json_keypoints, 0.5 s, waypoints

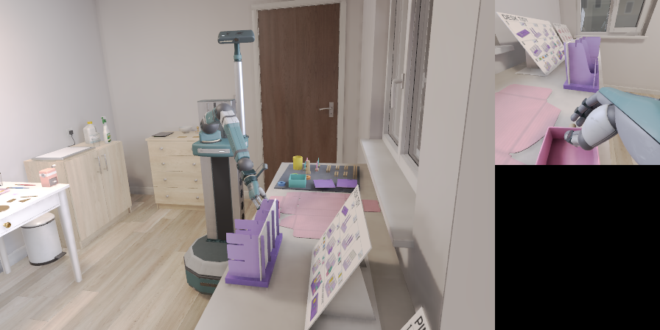R 653 489 54, 0 63 -77, 99 -10 -9, 19, tips 15 30 124, 21 64 125, 4 64 125. Base. Camera 2049 802 669, -92 -26 -28, -26 96 -5
{"arm": {"points": [653.5, 412.8, 147.0, 633.6, 490.8, 55.9, 672.7, 486.8, 52.4], "thumb": [15.0, 29.5, 124.4], "index": [21.0, 63.6, 124.9], "middle": [4.3, 64.2, 125.2]}, "base": [0.0, 0.0, 0.000]}

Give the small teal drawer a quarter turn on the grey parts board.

{"arm": {"points": [653.8, 412.8, 181.2, 633.7, 490.8, 90.1, 672.7, 486.8, 86.6], "thumb": [15.1, 29.6, 124.4], "index": [21.1, 63.8, 124.9], "middle": [4.3, 64.7, 125.3]}}
